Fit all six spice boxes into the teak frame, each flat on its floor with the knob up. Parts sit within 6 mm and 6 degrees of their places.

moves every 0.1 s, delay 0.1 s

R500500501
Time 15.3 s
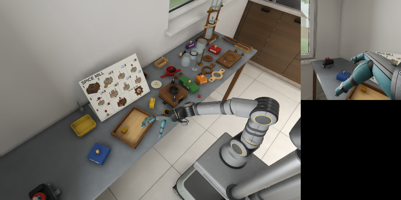C552 R497694353446560441416458534081t513490603i518589604m503590605e603638343

Rm500499500
Ri498500500m500484499
Ri496500500m500463488
Ri496500500m501453468
Ri497500500m502464463
Rm501484473
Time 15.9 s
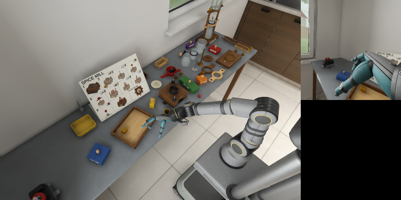C552 R497694353446560441416458534063t513490603i514589604m504541578e603638343

Rm501496488
Rm500499494
Rm500500496
R501498504499503500500t500506501i500495501
R502496510498507499500t500511501i500489501
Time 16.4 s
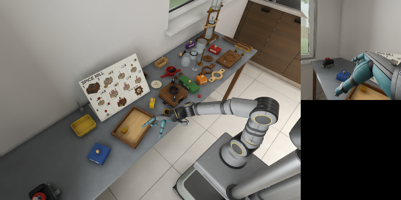C552 R497694353446560441416458534060t513490603i513589604m505537563e603638343

R504492518496513499500t500512501i500488501
R506489525494518498500t500512500i500487500
R507487529493522498500t500512500i500487500
R507487532492524498500t500512500i500488500
R506486533492525498500t500505500i500495500
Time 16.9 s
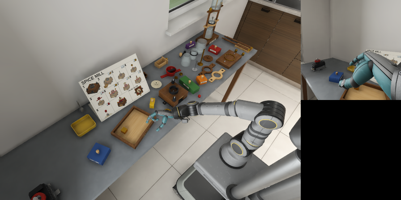C552 R498690362435558450425463554030t513510605i513567605m505537563e607638337

R506486533492525498500t500511499i500490499m500500498
R506486533492525498500t499500500i500498500m500500499
R507486533492525497500t500503500i500497500
R507486534492526497500t500504500i500496500
R506485534492526497500t502519496i502481495m500500499
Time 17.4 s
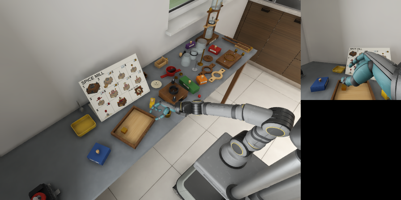C552 R500685375423555467446472579020t513516604i513561605m505537562e611638330

R506485533492526498500t500501500i499500500m500500501
R506485533492526498500t500497501
R506485533492526498500
R506485533493525497500
R505485533492525497500t500499500
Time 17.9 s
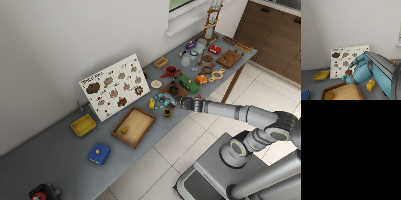C552 R502680387418555486472481594017t513519605i513560605m505537562e612639328

R505485533492525497500
R505485533492526498500
R506485533493526498500e485500503
R505485533493526498500e484499509
R505486533492525498500
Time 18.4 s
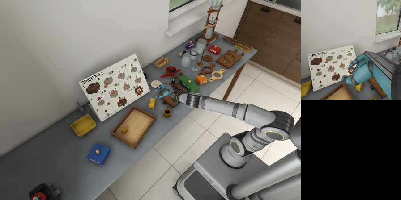C552 R504674401419558510507493599018t513518605i512560605m505537562e607639329

R504486530493523498500
R504488526494520498500
R503491519496514499500
R503494512
R502497506499504500500
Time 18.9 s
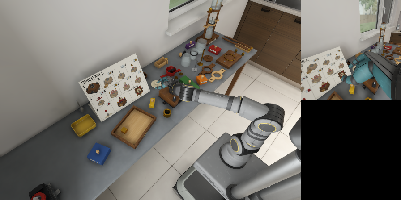C552 R506671410425561524530499595018t513518605i512560605m505537562e604638336

R501499503
hold
hold
hold
B501498499
B504494495
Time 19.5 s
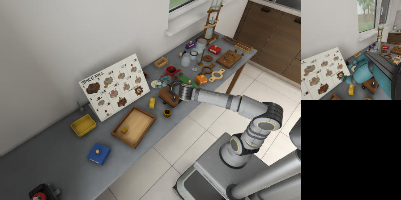C552 R506670411425561525532500595018t513518605i512560605m505537562e603638337

B509487490
B514480484
B519473479
B523467474
B527461469
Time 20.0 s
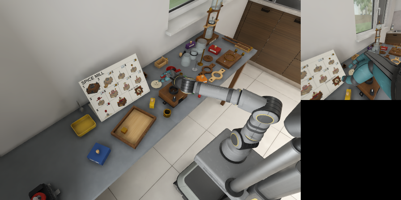C552 R513670427426561529537500593018t513518605i512560605m505537562e608638351

B530455465
B533450461
B535446458
B537443456
B539440454
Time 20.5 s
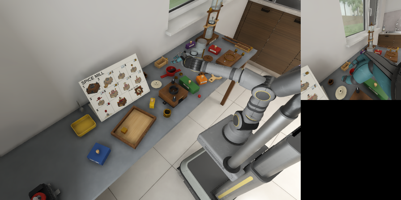C552 R533670464430561538548500588018t513518605i512560605m505537562e617638375

B541438452
B542437450
B542436450
B541436451
B540437452
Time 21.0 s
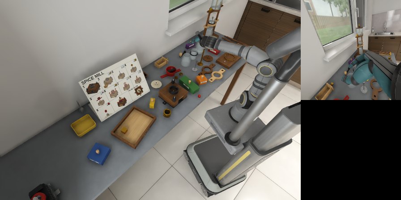C552 R570670512438561549562500579018t513518605i512560605m505537562e638638410

B539439453
B538442455
B536446457
B533450461
B530455464
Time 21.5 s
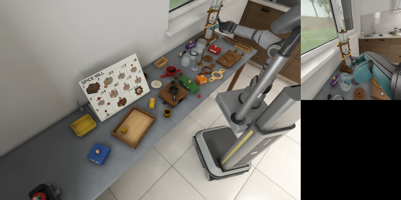C552 R613670552447561558574500567018t513518605i512560605m505537562e663638441

B527460469
B523466473
B519472478
B515479483
B510486489
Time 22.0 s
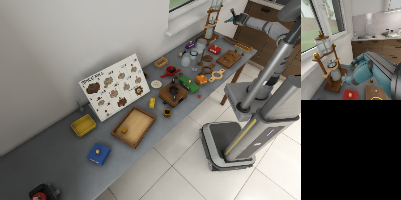C552 R646670575454561564581500559018t513518605i512560605m505537562e684638459

B505493494
hold
hold
hold
hold
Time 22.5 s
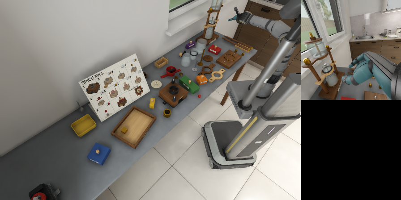C552 R650670578455561565582500557018t513518605i512560605m505537562e686638461

hold
R501501501
R501505501e500505500
R501511501e500511500
R501517500e500518500
R500524500e500524500
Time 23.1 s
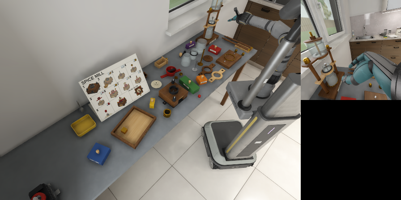C552 R650671578455561565582500557018t513518605i512560605m505537562e686639461

R500530500e500528500
R501536501e500530501
R501535501e500530501
R501532501e500530500
R501530501e500530500
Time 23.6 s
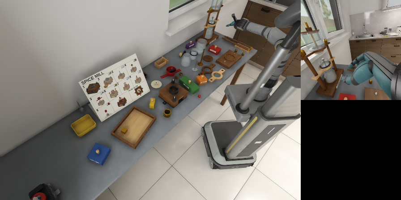C552 R650684578455561565582500557018t513518605i512560605m505537562e686651461

R501529501e500530500
R501530500e500530500
R500529500e500530500
R500530500e500530500
R501529501e500530500
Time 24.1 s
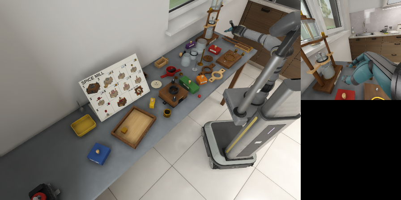C552 R650695578455561565582500557018t513518605i512560605m505537562e686663461

R501530501e500530500
R501530501e500530500
R501529501e500530500
R501529500e500530500
R501530500e500530500
